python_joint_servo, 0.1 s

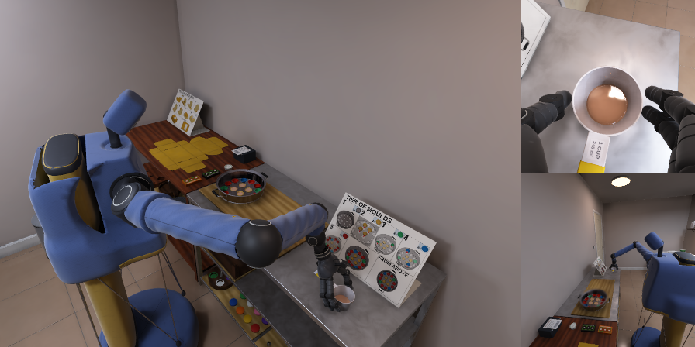R joints 124 62 -141 107 -76 -25 -72, 723 -682 47, 23 -52 -82, -92 -39 0, 100, tips 0 -62 177, 15 60 178, -15 60 178. Torso joints 584. Base. Camera 60 -1252 1093, 39 76 -52, 90 -44 2
arm.servo_j([2.165, 1.074, -2.469, 1.864, -1.332, -0.431, -1.248])
arm.gripper.move(0.100)
arm.move_thumb(0.000, -0.062, 0.177)
arm.move_index(0.015, 0.060, 0.178)
arm.move_middle(-0.015, 0.060, 0.178)
torso.move(0.584)
base.move(0.000, 0.000, 0.000)

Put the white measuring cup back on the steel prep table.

arm.gripper.move(0.101)
arm.move_thumb(0.000, -0.063, 0.177)
arm.move_index(0.015, 0.061, 0.178)
arm.move_middle(-0.015, 0.061, 0.178)
